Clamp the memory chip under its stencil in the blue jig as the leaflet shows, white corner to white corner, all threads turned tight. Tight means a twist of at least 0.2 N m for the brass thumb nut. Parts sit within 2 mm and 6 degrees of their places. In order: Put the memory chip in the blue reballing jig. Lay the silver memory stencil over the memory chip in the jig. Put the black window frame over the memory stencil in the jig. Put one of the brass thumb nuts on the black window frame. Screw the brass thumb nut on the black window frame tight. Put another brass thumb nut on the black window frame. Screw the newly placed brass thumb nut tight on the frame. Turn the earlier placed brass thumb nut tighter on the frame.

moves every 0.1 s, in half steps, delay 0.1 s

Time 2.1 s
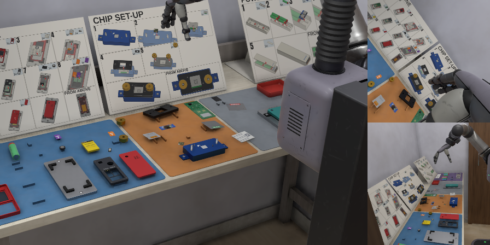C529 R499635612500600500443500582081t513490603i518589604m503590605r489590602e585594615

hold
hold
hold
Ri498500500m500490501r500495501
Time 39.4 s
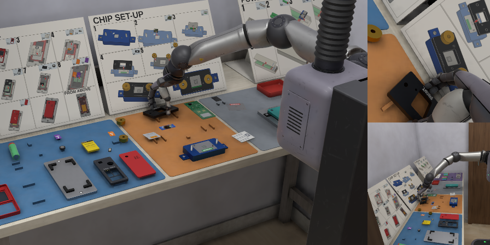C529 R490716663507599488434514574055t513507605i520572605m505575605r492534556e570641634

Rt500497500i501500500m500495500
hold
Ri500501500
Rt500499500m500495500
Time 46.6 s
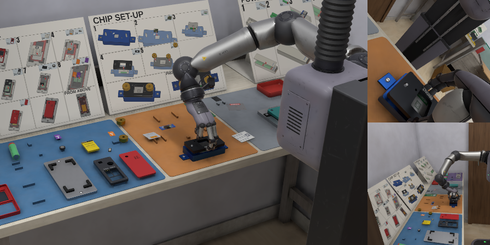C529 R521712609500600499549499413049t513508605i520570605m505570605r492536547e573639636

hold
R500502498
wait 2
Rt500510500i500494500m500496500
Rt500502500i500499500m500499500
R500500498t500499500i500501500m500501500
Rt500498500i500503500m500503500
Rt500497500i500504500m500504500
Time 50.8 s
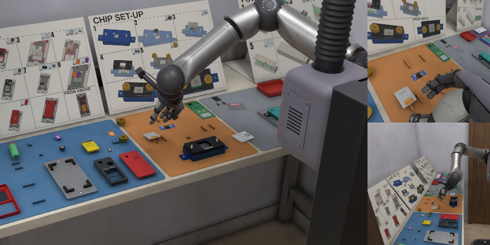C529 R487699616456588515553512584035t513515604i520563605m505563605r492534556e554623613

R444506511528424471500e490530503
R446510509524426469500e492528503
R448510512520426466500e497528510
R450512510515424464500e499528512
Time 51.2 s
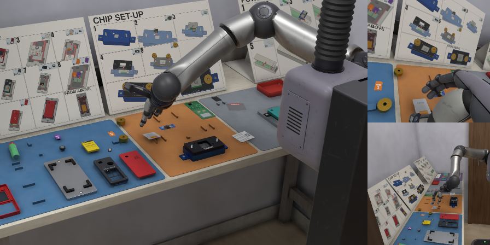C529 R477701618467594511507491599035t513515604i520563605m505563605r492534556e553628613

R452514510511424463500
R456518511507424463500
R461522509503428462500
R467524506500434466500
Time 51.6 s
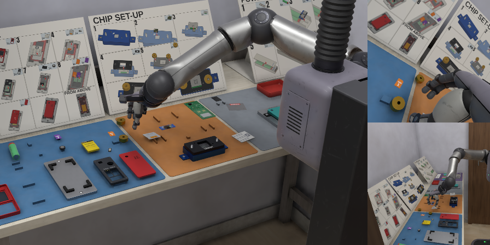C529 R471704620482598505467489594035t513515604i520563605m505563605r492534556e552632615

R475524505498440469500
R484522502497452477500
R492518503498464486500
R496512500499478494500
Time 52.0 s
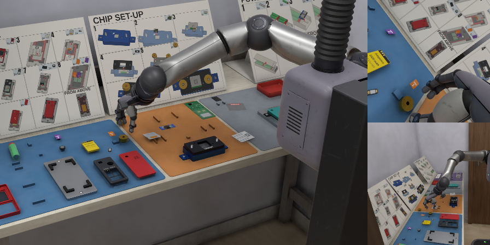C529 R467709621499600501436499577035t513515604i520563605m505563605r492534556e552637616

hold
hold
hold
hold
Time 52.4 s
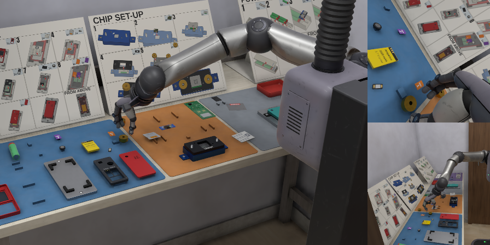C529 R467709621500600501432500574035t513515604i520563605m505563605r492534556e552637616

R497512496500516500500
R493528495498528500500
R493542493498532500500e477548471
R495544495500524500500e481552477
R499532496e489540489
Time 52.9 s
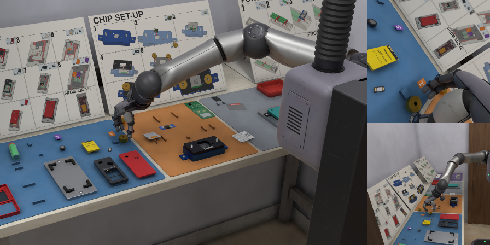C529 R466715620500600500444501583035t513515604i520563605m505563605r492534556e549643612

R500516498500506500500
hold
Rt500504500i500496500m500496500
Rt500505500i500495500
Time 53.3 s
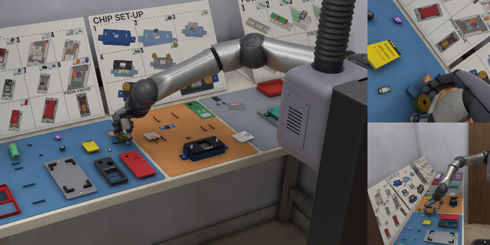C529 R465717620500600500446501584035t513515604i520563605m505563605r492534556e549646612

Rt500505500i500495500m500496500
Rt500504500i500495500m500496500
Rt500504500i500495500m500496500
Rt500504500i500495500m500496500
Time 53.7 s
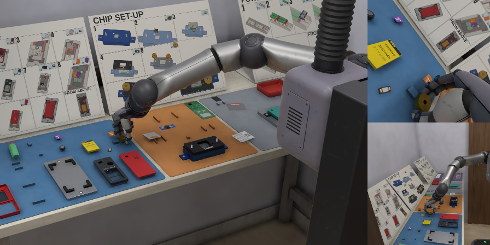C529 R465717620500600499446501584024t513521604i520557605m505558605r492534556e549646612

Rt500499500i500499500m500495500
Rt500501500i500498500m501500500
Rt500506499i499496499m500499499
Rt501512497i499494498m500498498r500500497
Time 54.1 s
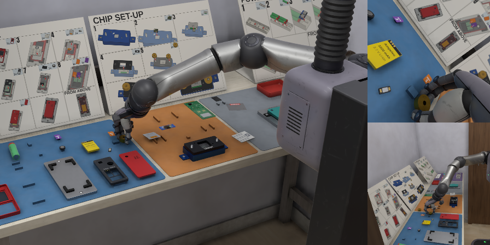C529 R465717620500600500446501584022t513520605i520555606m505555605r492534556e549646612

Ri499495499
Ri499495499m500496499
Ri499494499m500495499r500500498
Ri499493498r500500498
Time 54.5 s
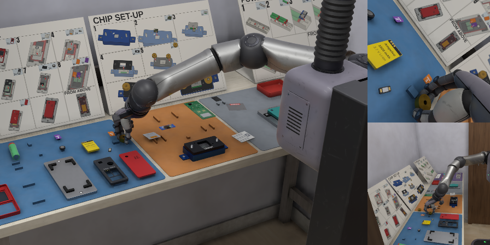C529 R465717620500600499446501584020t513523604i520555606m505556605r492534553e549646612

Rr500500498
Rt501510498r500500498
Rr500500498
R502494498t501511497r500500498
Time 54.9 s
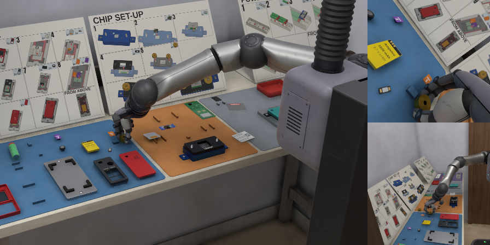C529 R465717620500600500446501584020t513522604i520554606m505555605r492534550e549646612

R502486498r500501498
R500480500t502512497
R500476500m499495498
R504468499503500506500i499493498r500501499
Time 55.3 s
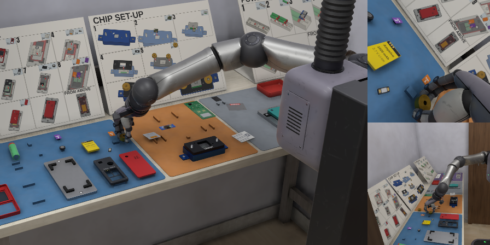C529 R465715620500600499446501584020t513523604i520554606m505555605r492535548e549645612

R511454495506500517500t501512497
R527444491512500532500t501513497
R550440484516500550500r500501499
R582444474519500561500e564418556
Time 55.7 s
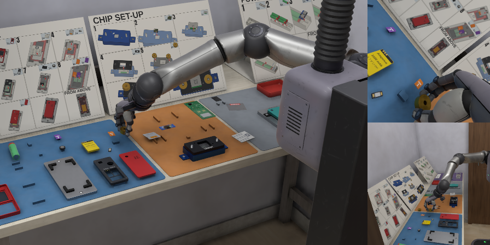C529 R467708620489599504447491584019t513523604i520554606m504555605r492536547e554635617

R612452462518498565500e567436557
R633462452514498552500e564452550
R644476447505498525500
R643490449495498493500
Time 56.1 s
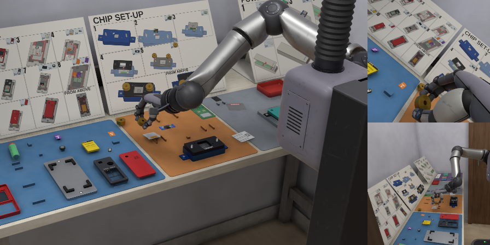C529 R484700614458589514453465581019t513523604i520554606m504555605r492536547e565625626

R633506454487500460500
R612518462483500441500
R584526470482500435500
R557532479483500441500
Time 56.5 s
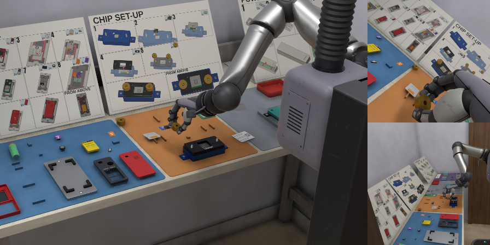C529 R508702606479598506447484583019t512523604i520554606m504555605r492536547e571618628

R532534488487500456500
R515530494492500471500
R506520497
hold
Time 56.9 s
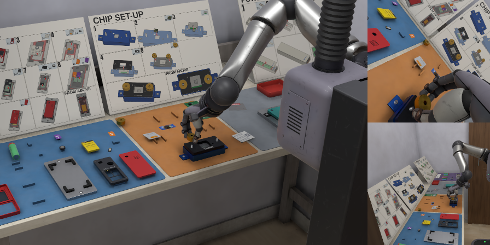C529 R512707605499600501445499584019t512523604i520554606m504555605r492536547e570619627

hold
R500500498
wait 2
R499500496
hold
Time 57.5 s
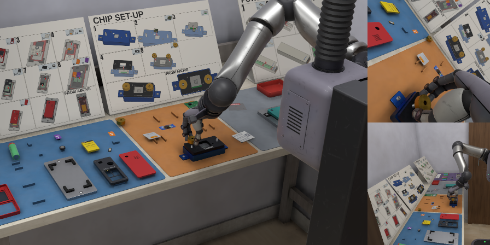C529 R512708605500600500445500584019t512523604i520554606m504555605r492536547e570619627

R499504494
R499508496
R498510498
R500510498
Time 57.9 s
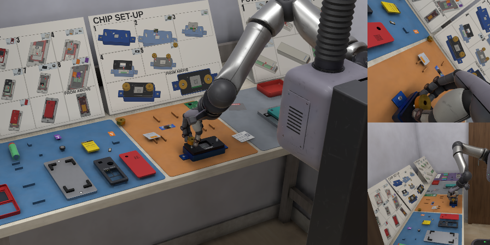C529 R512708604500600500445500584019t512523604i520554606m504555605r492536547e569620627

R500508500
R500506500
hold
R500502498
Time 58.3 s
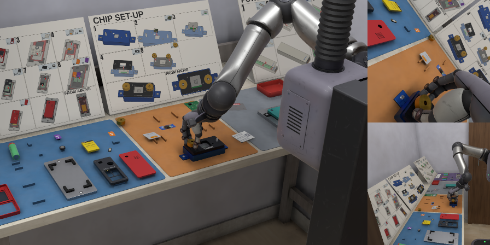C529 R512710604500600500445500584019t512523604i520554606m504555605r492536547e568621627

hold
R500500500
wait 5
R500500498
hold
R500500498500504500500
R500500498500534500500
R500500500500572500500
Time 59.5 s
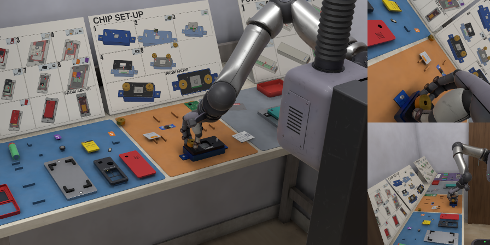C529 R512710604500600500447500584019t512523604i520554606m504555605r492536547e568621627

R498500498500602500500
R498502498500612500500
R500500498500584500500
R500500498500548500500
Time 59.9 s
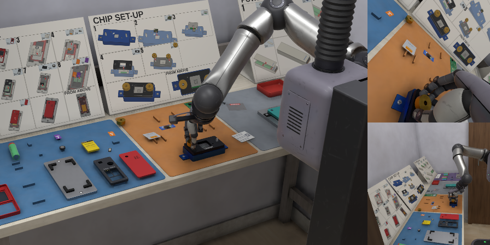C529 R512710604500600500498500600019t511523604i520554605m504555605r492536547e560626622

Rt504513497i499493498
hold
hold
Rt503510497i499494498m501496499
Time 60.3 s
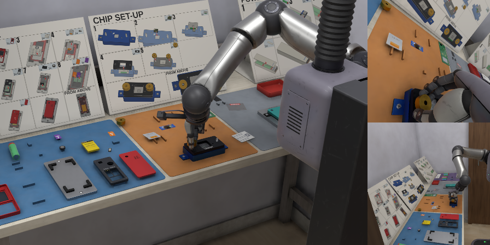C529 R512710604500600500512500599019t512523604i520554605m504555605r492536547e559627621

Rt501504499i499498499m500498499
Rt500499500i500501500m500501500
Rt500498500i500502500m499502500
Rt500497500i500503500m500503500
Rt500497500m500503500
Ri500502500
Ri500502500m501500500r500499503
R498500500t501499500r500499504
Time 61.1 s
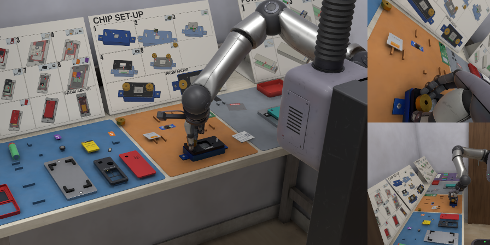C529 R512710604500600500511500599027t511519604i520558605m505560605r492536547e559627621

R479500503t501500500r500499504
R457502505r500499505
R455500492r500499504
R471500474r500499504
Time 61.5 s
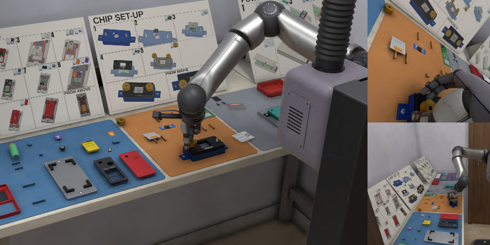C529 R507710604500600500511500599027t512519604i520559605m505559605r492535553e557628619

R504500468
R529500475m500501500
R546498488
R558500491m499497500
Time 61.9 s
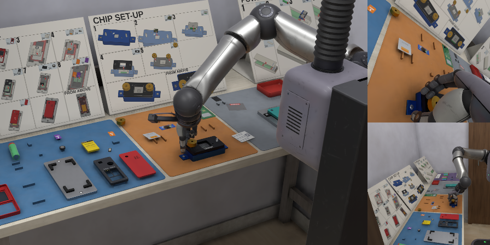C529 R508710601500600500511500599031t512519604i520559605m508566606r492534555e556628618

R566500488
R562498486i499499500m497488498
R546498486i497492499m498490497
Ri497488499m499498499
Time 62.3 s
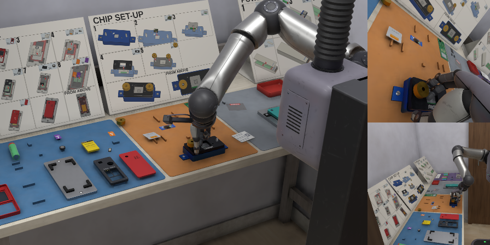C529 R518710600500600500511500599029t512519604i520563606m505558605r492534555e559626621

Ri499492498m500501500
Ri500499500m501503501
hold
Ri501503501
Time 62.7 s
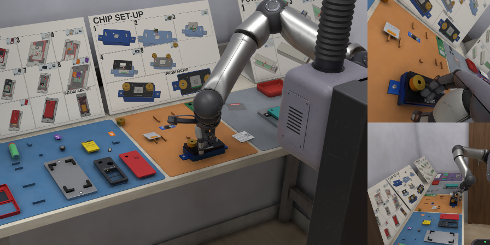C529 R519710599500600500511500599027t512519604i520559605m505559605r492534555e559626621

hold
R502498502i500501500
R502498529502500500500
R503498557
R491498557
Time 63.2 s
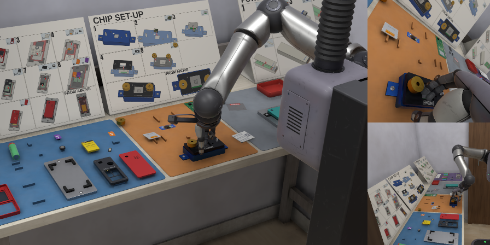C529 R519710603500600500511500599027t512519604i520559605m505559605r492534555e561625623

R473498539
R455498519
R447498507
R443498505t504501500
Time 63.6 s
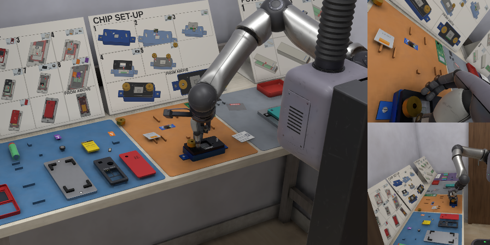C529 R514710608501600500511500599029t503517604i520559605m505559605r492534555e561626623

R439498502t511502501
R446498477t516507501
R466500451t515513500
R501502442t504506499
